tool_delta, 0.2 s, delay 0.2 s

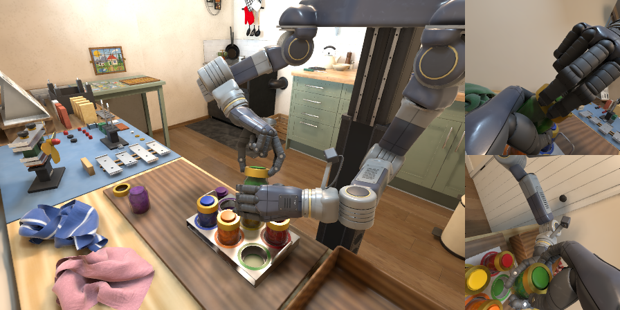R 56 286 475, -8 90 -43, 93 -9 -35, 50, tips 15 14 124, 24 79 126, 7 79 126, -10 43 56, -22 42 51. L 32 349 476, -58 39 72, 81 31 49, 17, tips 15 -29 122, 21 -65 124, 4 -57 121, -12 -65 121, -28 -85 110. Base. Camera 524, 0 47 88, 100 0 0

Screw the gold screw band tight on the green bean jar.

R500501500500499591485t504536490i498482496m499482495r500500500l500500500 L500500500500500500485t504477494i499516496m500501500r500503499l500500500 B500500500
